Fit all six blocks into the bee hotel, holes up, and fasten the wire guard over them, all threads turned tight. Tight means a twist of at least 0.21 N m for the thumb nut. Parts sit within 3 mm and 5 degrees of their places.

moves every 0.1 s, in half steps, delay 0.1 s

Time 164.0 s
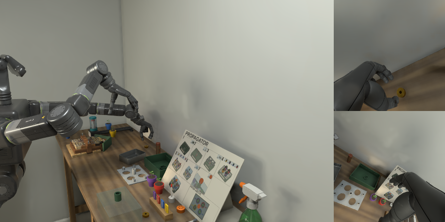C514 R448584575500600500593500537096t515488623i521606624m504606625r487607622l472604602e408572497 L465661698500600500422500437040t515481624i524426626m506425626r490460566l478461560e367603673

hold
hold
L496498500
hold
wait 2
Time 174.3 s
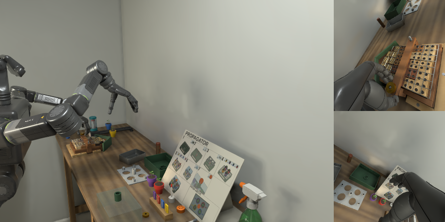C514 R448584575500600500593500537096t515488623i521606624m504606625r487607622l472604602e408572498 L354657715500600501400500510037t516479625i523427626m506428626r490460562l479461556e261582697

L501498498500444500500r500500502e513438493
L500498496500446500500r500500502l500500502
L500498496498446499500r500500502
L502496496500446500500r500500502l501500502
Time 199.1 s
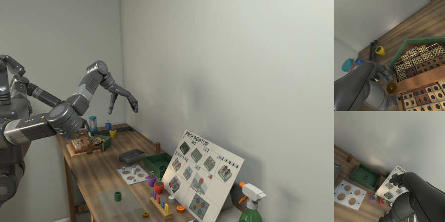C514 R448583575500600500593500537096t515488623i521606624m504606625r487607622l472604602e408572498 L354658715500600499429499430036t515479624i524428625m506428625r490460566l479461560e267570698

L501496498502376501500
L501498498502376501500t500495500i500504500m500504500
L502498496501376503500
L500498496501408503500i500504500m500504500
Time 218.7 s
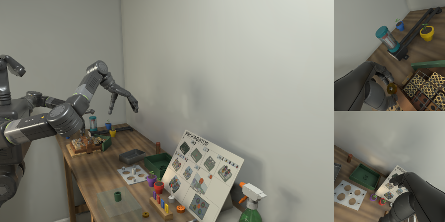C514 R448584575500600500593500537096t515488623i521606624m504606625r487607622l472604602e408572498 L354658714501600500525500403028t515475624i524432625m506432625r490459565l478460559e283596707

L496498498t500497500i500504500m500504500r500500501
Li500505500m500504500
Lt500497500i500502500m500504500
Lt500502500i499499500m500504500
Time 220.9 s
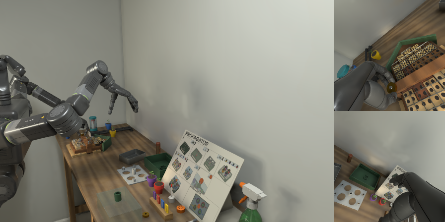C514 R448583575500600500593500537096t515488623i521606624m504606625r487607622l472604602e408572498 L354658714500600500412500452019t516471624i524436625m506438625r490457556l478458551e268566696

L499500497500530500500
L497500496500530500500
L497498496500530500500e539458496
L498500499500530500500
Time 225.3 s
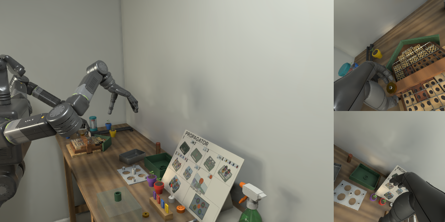C514 R448584575500600500593500537096t515488623i521606624m504606625r487607622l472604602e408572498 L354658714500600500419500442036t515479624i523427625m506428625r490459566l478461559e267568697

L499500497502406501500
L502498496502384501500
L502496496502376501500t500498500i500502500m500502500
L501498498502376501500t500495500i500505500m500505500
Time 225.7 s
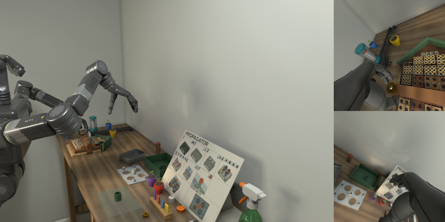C514 R448583575500600500593500537096t515488623i521606624m504606625r487607622l472604602e408572498 L354658714500600500467500406036t515479624i523427625m506428625r490459566l478461559e271579702

L501498498501380503500i500505500
L499498497499420502500t500496500i500505500m500505500
L500498496499472502500t500496500i500505500m500505500
L497498496500538500500t500496500i500505500m500505500
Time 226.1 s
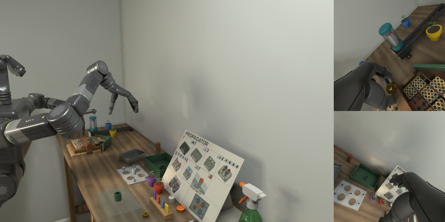C514 R448584575500600500593500537096t515488623i521606624m504606625r487607622l472604602e408572498 L355658714501600500531500405024t515473624i523434626m506434625r490459566l478461559e286599707

L497498496500586500500t500501500i500505500m499500500
L496498498500616500500t500498499i500502499m500502499
L497498496500622500500t500489497i500504498m500504498r500500498l501500499
L497498496500622500500t500481495i499506497m500507497r500500497l501500497e435394456
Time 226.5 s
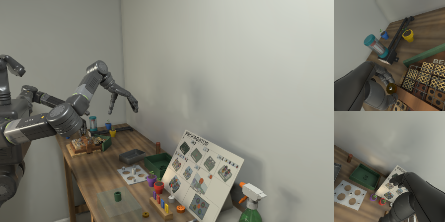C514 R448583575500600500593500537096t515488623i521606624m504606625r487607622l472604602e408572498 L354658714500600500477500403022t516474624i524437625m506436625r490459566l478461559e277587705

L497498496498620499500t500481494i499509497m500507497
L499496497498592499500t500484495i498511497r500500497l501500497
L501496498501556498500m500507498r500500497
L502496496501534498500t497486496i498512497l500499498
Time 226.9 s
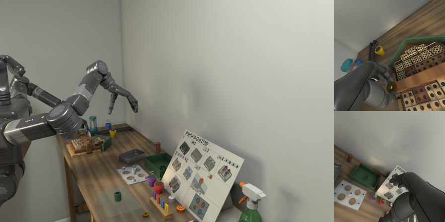C514 R448583575500600500593500537096t515488623i521606624m504606625r487607622l472604602e408572498 L354658714499600500420499440018t519470624i524435625m506437624r490460562l479461556e268569697

L502496496499528497500r500500497l500500498
L501498498500494500500
Lt495485495r500499497l500499498
hold
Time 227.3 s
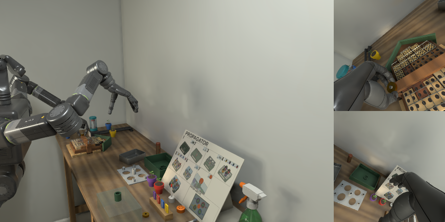C514 R448584575500600500593500537096t515488623i521606624m504606625r487607622l472604602e408572498 L354658714500600500417500444018t518470624i524436626m506438625r490460559l479460553e267568697

L499498497
Lr500499498l500499499
L499498497500498500500t497489497i498507498m500504498r500499499
L499496497500484500500t499497499i499502499m500501499r500500501
L501496498500470500500t500501500i500499500m500499500r500501501l500501501
L501494498500464500500t500502500i500499500m500499500
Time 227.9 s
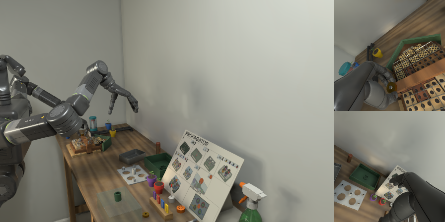C514 R448584575500600500593500537096t515488623i521606624m504606625r487607622l472604602e408572498 L354658714500600500421500438020t517471624i524435626m506437625r490458557l478459551e267570697

L501494498500466500500t500502500i500499500m500499500
L502494496500478500500t501502500i500498500m500498500
Lt500506500i500494500m500493500r500500502l501500501
Lt499506500i500493500m500492500r500502503l500500503
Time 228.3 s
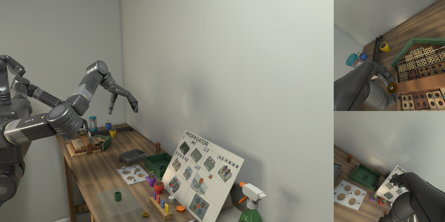C514 R448583575500600500593500537096t515488623i521606624m504606625r487607622l472604602e408572498 L354658714500600500435500424025t517474624i525433626m506435625r490459558l478460552e268573699

Lr500501505l500501503
hold
Li499500500m501499501l501502503
L500500500t499499501i499502500r500499504l501500504
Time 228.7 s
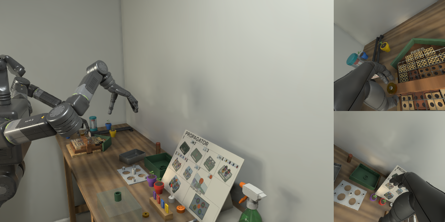C514 R448583575500600500593500537096t515488623i521606624m504606625r487607622l472604602e408572498 L354658714500600500434500424037t516479624i525427626m506428625r491460562l478461555e268573699

Lt499495500i499506499m500504500
Lt499495500i500506500m500506500
L499500497t500495500i500505500l500500501
Lt500496500i500504500m500505500
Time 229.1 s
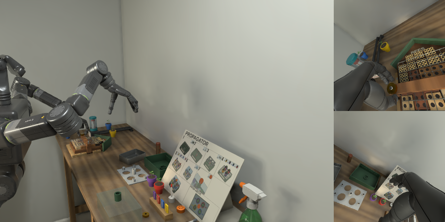C514 R448583575500600500593500537096t515488623i521606624m504606625r487607622l472604602e408572498 L354658714500600500434500425028t515475624i524432625m506432625r491459566l479461559e268573699

Lt500496500i500505500m500505500
Lt500496500i500505500m500506500
Lt500501500i500500499m500505500
Lt500493499i499504499m500503499
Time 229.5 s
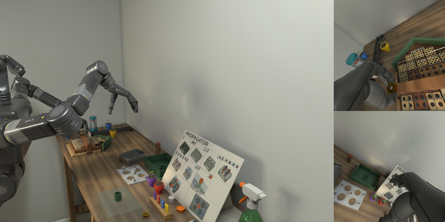C514 R448583575500600500593500537096t515488623i521606624m504606625r487607622l472604602e408572498 L354658714500600500434500425022t515473625i524436626m506437626r491459566l479461560e268573699

Lt502480494i499510497m500508496r499500497l500500498
Lt503471489i498515496m499512494
L501498498501512498500t502477492i498512496m499510495r500500497l501500497
L501496498501530498500t502477492i498513496m499511495r500500497
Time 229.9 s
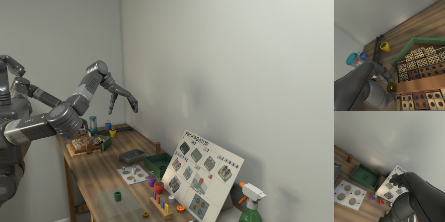C514 R448583575500600500593500537096t515488623i521606624m504606625r487607622l472604602e408572498 L354658714500600500433500426018t515471624i524436626m506438625r490460563l479461557e268573699

L501496498500544500500m500510496l501499497
L501498498499550502500t502476491i498514495r500500497
L499498497500552500500t501473489i497517494m500511495r500500497l500500498
L499498497500552500500t500470488i497518494m500512494l500500498
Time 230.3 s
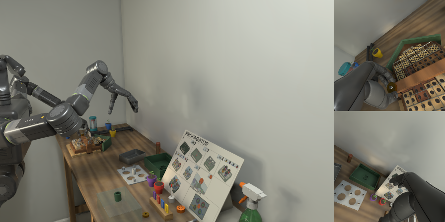C514 R448583575500600500593500537096t515488623i521606624m504606625r487607622l472604602e408572498 L354658715500600500413499450017t519470624i524436626m505440625r490460560l479460554e268566697

L500498496500546500500t498469487i497519493m500513494r500499497l500500498
L500496500503536499500t496470488i497520493l500499498e531464496
L501496498503530499500t494471488e487516502
L502496496501528498500
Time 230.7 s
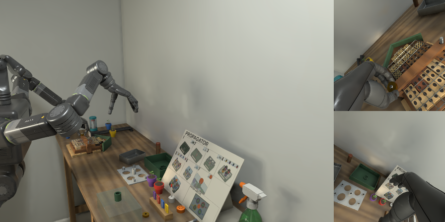C514 R448584575500600500593500537096t515488623i521606624m504606625r487607622l472604602e408572498 L354658715500600500404500471016t522469624i524436626m505441624r490459557l479460552e274559696

L501496494498522499500t492470487m500510495r500499499l500499499
L501496494
Lt491471487
Lt490471488m501511495r499499499
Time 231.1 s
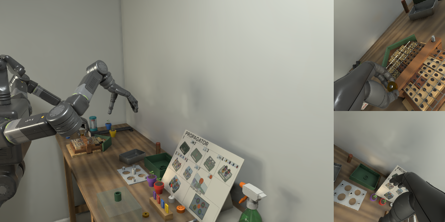C514 R448583575500600500593500537096t515488623i521606624m504606625r487607622l472604602e408572497 L354658715500600500402500482015t522469624i524435626m504441624r490458556l478458551e269565696

hold
L500496496502496501500t495484494i498511496m501506497
L501496494502484501500t500498500i500501500m500501500r501501500e513484498
L502496492500474500500t500501500i500499500m500499500e504492497
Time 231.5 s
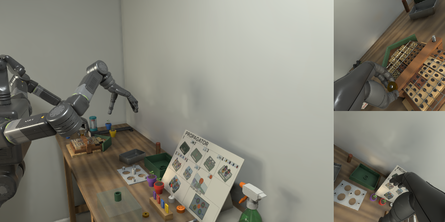C514 R448583575500600500593500537096t515488623i521606624m504606625r487607622l472604602e408572497 L354658715500600501403500478017t522470624i524434626m505440625r490458556l478458551e270563696

L504496493500468500500t500501500i500499500m500499500e488514501
L504496493500466500500t500501499i500498499m500498499
L505494496500474500500t501501499i500497499m500498499
Lt498507500i500493500m500491500r499500503l500501501
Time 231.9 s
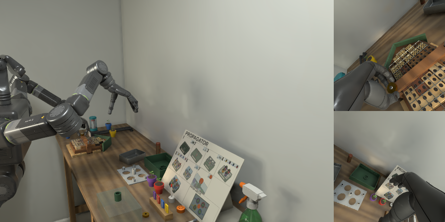C514 R448583575500600500593500537096t515488623i521606624m504606625r487607622l472604602e408572498 L355658714500600500409500458023t522473624i524432625m504437625r491458556l478458551e268566696

L501498498t495509500m501488500r499501503l501502505
Lt494507500r500501507l500501504
Lt496502500i499499500m501497500l500501503
Lr500500504l500500502
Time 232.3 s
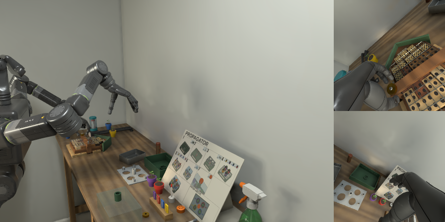C514 R448584575500600500593500537096t515488623i521606624m504606625r487607622l472604602e408572498 L355658714500600500410500457039t517481624i524427626m505426625r490460562l478460555e268567696

hold
L498496499r500500502l500500502
Lr500500502
Lt499499500l500500502
L501498498
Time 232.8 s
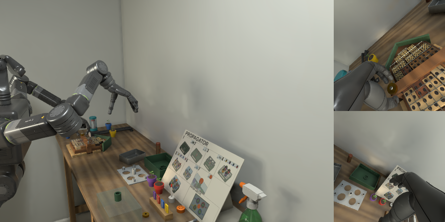C514 R448583575500600500593500537096t515488623i521606624m504606625r487607622l472604602e408572498 L355658714500600500410500457038t516480624i523427626m506427625r490460565l478460557e268566696

Ll501500501
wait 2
L499500497l500501501
Lt500496501i500506500m501504501
hold
L499498497t500495500i500506500m500505500
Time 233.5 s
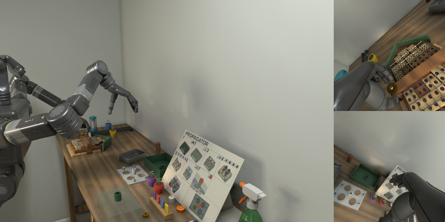C514 R448583575500600500593500537096t515488623i521606624m504606625r487607622l472604602e408572498 L355658714500600500410500457033t515478625i523430626m506429625r490459566l479461560e268567696

Lt500494500i500506500m500506500
Lt500494500i500506500m500506500
Lt500495500i500504500m500505500
Lt500498499i500503499m500501499
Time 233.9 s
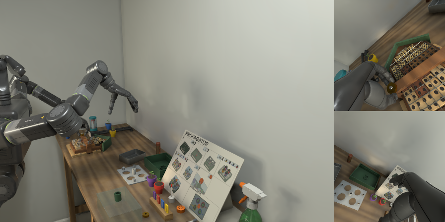C514 R448583575500600500593500537096t515488623i521606624m504606625r487607622l472604602e408572498 L354658714500600500410500457023t515473625i524435626m506435626r490459566l479461560e268567696

Lt501487496i499508497m500506497r500500499l500499499
Lt502475491i498513495m499511495r500500497l501500497
Lt504466486i497518494m499515493l501500497
L499496497500506500500t503468487r500500497l501499497
L499496497500516500500r500500497l501499497
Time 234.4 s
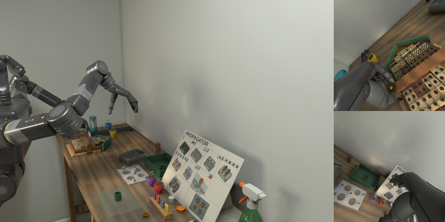C514 R448583575500600500593500537096t515488623i521606624m504606625r487607622l472604602e408572498 L354658714500600500409500458018t515470624i524437626m506437625r490460563l479461556e268566696

L499498497500526500500t503471489i497517494m500512495r500500497
L501498498500532500500t501477492i498514495m500510496r500500497l500500498
L501496498500534500500t501473489i498517494m500512495r500500497l500500498e509492500
L501496498503536499500t500469487i497518493m500513494l500500498
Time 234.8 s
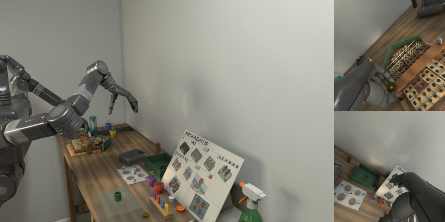C514 R448584575500600500593500537096t515488623i521606624m504606625r487607622l472604602e408572498 L354658715499600500403499475018t519470624i524436626m505438624r490460559l479460553e272561696

L501498498501542498500r500499498l500499498
L501498498500546500500t497469487
L502496496500556500500m500512495r499499498
L502496496500558500500t494469487r499499499l500499499
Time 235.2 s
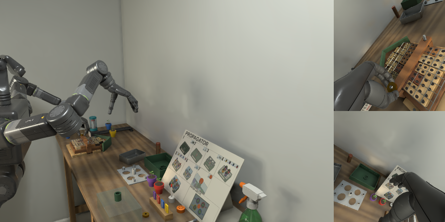C514 R447583575500600500593500537096t515488623i521606624m504606625r487607622l472604602e408572498 L354658715500600500400500499017t522469624i523436626m505439624r491459557l479459552e266571697

L502496496500542500500
L502496496500520500500t491470487i498519493r500498499
Lt489470487
hold
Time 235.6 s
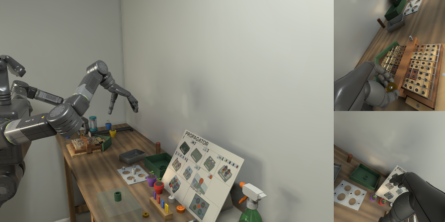C514 R448584575500600500593500537096t515488623i521606624m504606625r487607622l472604602e408572498 L355658715500600500402500522016t523469624i523436626m505439624r490457556l478458551e265578699

Lt491471488i498518494m501510496
L499496497500492500500t494486496i500509498m501505498
L499498497500476500500t501500500i500499500m500501500
L499496497502462501500t500501500m499499500
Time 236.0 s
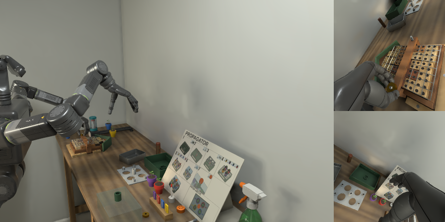C514 R448584575500600500593500537096t515488623i521606624m504606625r487607622l472604602e408572498 L355658715500600500401500515018t523471625i523436626m505439625r490457556l478458551e265577698

L496496498502454501500t500501500i499498500m499499500
L498496499500454500500t500501500i500498500m500498500
L498496499500460500500t500503499i500497499m500498499
L501496498500474500500t497508500i500492500m501491500r500501502l500501501
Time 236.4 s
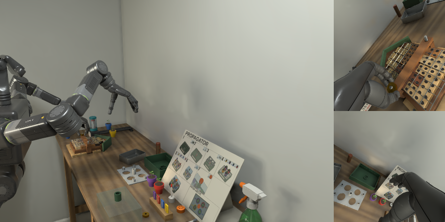C514 R448584575500600500593500537096t515488623i521606624m504606625r487607622l472604602e408572498 L354658715500600500401500486023t523472624i523433626m505435625r490457556l478458551e268567696

L502496496500488500500t495508500m501488500r500502506l501502506
Lt494506500i501495500m501492500r500502504l500501504
Lm501498500r500503504l500501503
Lt497501500r500502504l501502503
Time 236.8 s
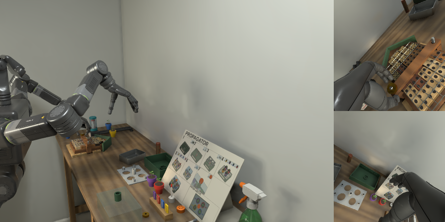C514 R448584575500600500593500537096t515488623i521606624m504606625r487607622l472604602e408572498 L355657714500600500402500481040t517480624i524426626m506425625r490460561l478460555e269564696

hold
L501488498
L501476498r500499501l500500501
L499462497r500499501
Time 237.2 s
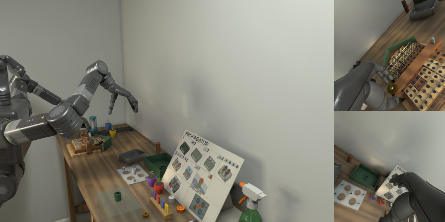C514 R448584575500600500593500537096t515488623i521606624m504606625r487607622l472604602e408572498 L355656714500600500402500481040t515481624i524426625m506426625r490461564l479462558e269564696

L499456497r500499501l500499501
L499460497r500500501
L501472498r500500501l500499501
L501484498
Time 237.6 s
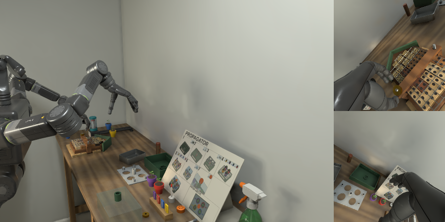C514 R448583575500600500593500537096t515488623i521606624m504606625r487607622l472604602e408572498 L354649714500600500402500481040t515481624i524426625m506426625r490460566l479461559e266562693

hold
hold
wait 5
B500499500
B500493500
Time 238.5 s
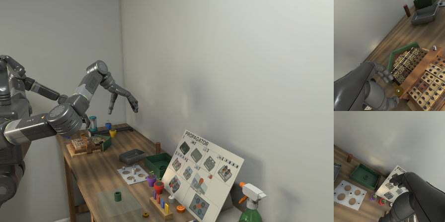C514 R448583575500600500593500537096t515488623i521606624m504606625r487607622l472604602e408572498 L355648714500600500402500481040t515481624i524426625m506426625r490460566l479461560e266562693

B501483500
B502470500
L504494488 B503458500
B504448500
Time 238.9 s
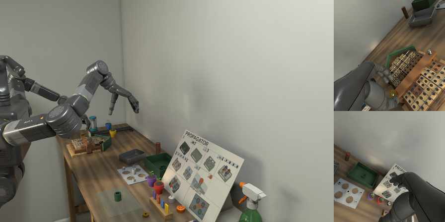C514 R450583568501600499593500538096t515488623i521606624m504606625r487607622l472604602e410573491 L357649707500600500402500481040t515481624i524426625m506426625r490460566l479461560e268561687

B505440500
B505435500
B504434500
B504433500
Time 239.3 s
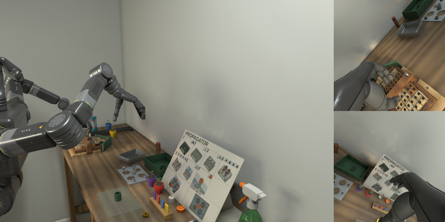C514 R461584540500600500593500537096t515488623i521606624m504606625r487607622l472604602e421572463 L368648679500600500402500481040t515481624i524426625m506426625r490460566l479461560e279561659

B505434500
B505437500
B504443500
B503453500
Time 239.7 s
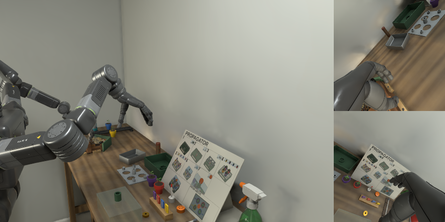C514 R469584518500600500593500537096t515488623i521606624m504606625r487607622l472604602e428572444 L376648658500600500402500481040t515481624i524426625m506426625r490460566l479461560e286562640

B503462500
B502475500
B501487500
hold
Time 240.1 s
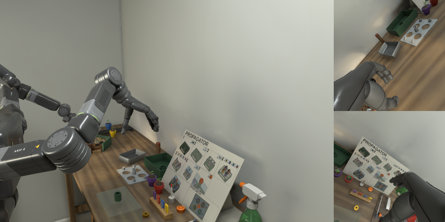C514 R474584504500600500593500537096t515488623i521606624m504606625r487607622l472604602e434572428 L381648644500600501402500481040t515481624i524426625m506426625r490460566l479461560e292562624

hold
hold
hold
hold
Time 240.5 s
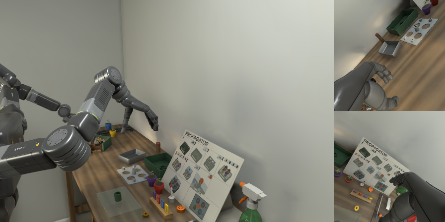C514 R473583506500600500593500538096t515488623i521606624m504606625r487607622l472604602e434572428 L380649645500600500402500481040t515481624i524426625m506426625r490460566l479461560e292562624

hold
hold
hold
hold
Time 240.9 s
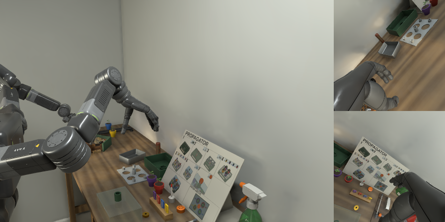C514 R474584505500600500593500537096t515488623i521606624m504606625r487607622l472604602e434572428 L381648645500600500402500481040t515481624i524426625m506426625r490460566l479461560e292562624

hold
L503498495m500499500
L514498478500502500500
L530498457500506500500
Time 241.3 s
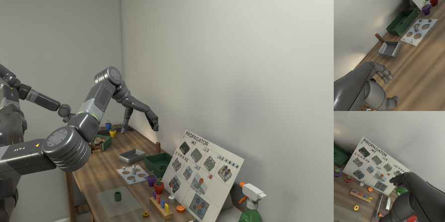C514 R474583505500600500593500537096t515488623i521606624m504606625r487607622l472604602e434572428 L381648644500600500402500481040t515481624i524426625m506425625r490460566l479461560e292562624

L551498425500512500500
L570500404500516500500
L579502386500520500500
L581502387500522500500
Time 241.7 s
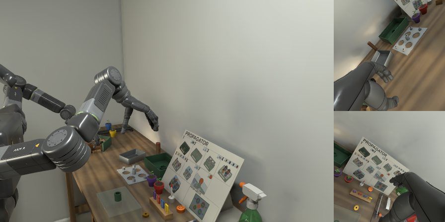C514 R474584505500600500593500537096t515488623i521606624m504606625r487607622l472604602e434572428 L393649627499600500400499491040t515481624i524426625m506425625r490460566l479461560e301564628

L567500404501520498500
L549498429501516498500
L538498441501514498500
L536498446498512499500e530676516
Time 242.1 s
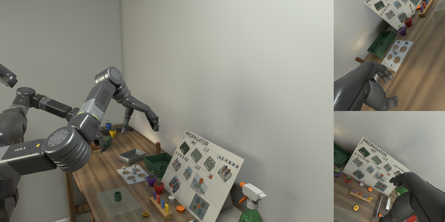C514 R474584505500600500593500537096t515488623i521606624m504606625r487607622l472604602e434572428 L404649611500600501400499503040t515481624i524426625m506425625r490460566l479461560e307585636

L541498440498514499500e552704501
L553498426500520500500
L563500411500524500500
L571500397500528500500
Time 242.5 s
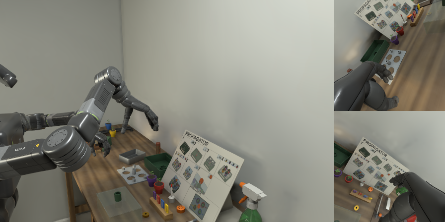C514 R473583506500600500593500537096t515488623i521606624m504606625r487607622l472604602e434572428 L413649599500600500401500515040t515481624i524426625m506425625r490460566l479461560e321620634

L577500385500530500500
L580500380502532501500
L582500381500534500500
L582500381501534498500
